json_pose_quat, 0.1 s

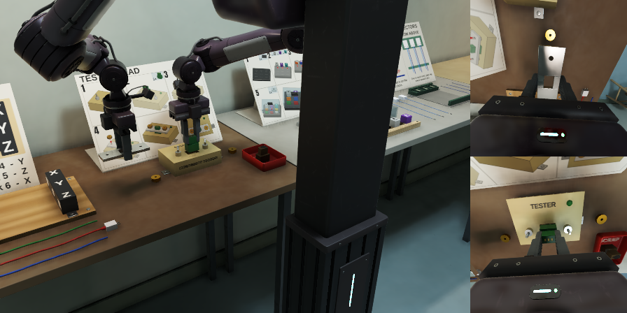R 482 1 89, 0 0 -100, -1 -100 0, 25. L 446 219 117, 0 0 -100, -100 0 0, 41. Base. Camera -576 530 602, 75 -49 -44, -55 -84 -1
{"right": {"position": [0.482, 0.001, 0.089], "rotation": [0.000, 1.000, -0.004, -0.002], "gripper": 0.025}, "left": {"position": [0.446, 0.219, 0.117], "rotation": [0.000, 0.706, -0.708, 0.000], "gripper": 0.041}, "base": [0.000, 0.000, 0.000]}

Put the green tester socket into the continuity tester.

{"right": {"position": [0.481, 0.001, 0.087], "gripper": 0.015}, "left": {"gripper": 0.031}}
